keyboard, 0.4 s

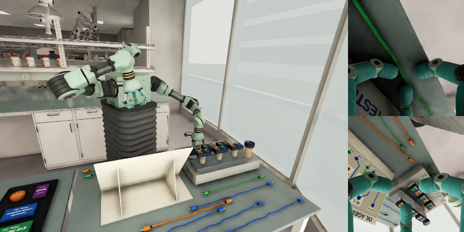R -188 253 876, 18 97 18, 67 -26 70, 39, tips 0 -28 133, 24 14 132, -24 14 132. L 194 658 1129, 0 100 0, -39 0 92, 26, tips 0 21 132, 18 -10 132, -18 -10 132. Base. Camera 658, 1 33 94, 100 -4 0

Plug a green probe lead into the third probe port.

L> a1 f2 w1 middle 0 -1 2
